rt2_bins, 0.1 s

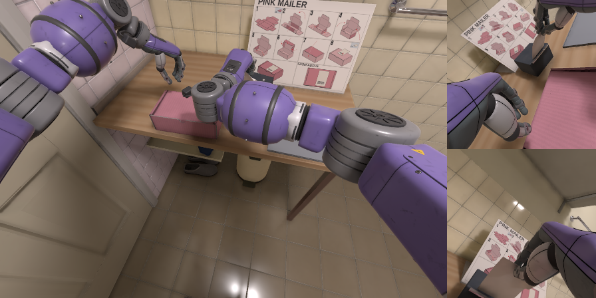R 692 15 988, 72 -28 -64, 59 -23 77, 0, tips 15 40 124, 20 51 125, 4 52 125, -12 48 121. L 686 235 952, -1 0 -100, -68 73 0, 14, tips 15 -32 124, 21 -61 125, 4 -62 125, -13 -62 122. Base. Head 7 53. Camera 167 9 1287, 60 7 -79, 12 -99 0

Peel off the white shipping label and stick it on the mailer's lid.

0 127 128 129 128 128 128 255 128 128 128 128 128 128 128 128 128 128 128 128 128 128 128 128 128 128 217 128 128 128 128 128 128 128 128 128 128 128 128 128 128 128 128 128
